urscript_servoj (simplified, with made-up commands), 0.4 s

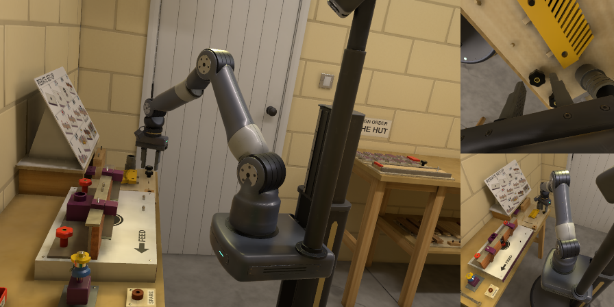R joints 61 47 73 0 60 56, 313 -455 46, 0 0 -100, 89 -45 0, 40. Torso joints 485. Base. Camera 540 1042 542, -33 -91 -26, -94 30 15
servoj([1.0619, 0.8161, 1.2771, -0.0034, 1.0507, 0.9768])
rq_move(163)
set_torso([0.485])
set_base([0.000, 0.000, 0.0000])

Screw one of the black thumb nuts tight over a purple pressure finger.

servoj([1.0620, 0.8462, 1.2897, -0.0031, 1.0079, 0.9769])
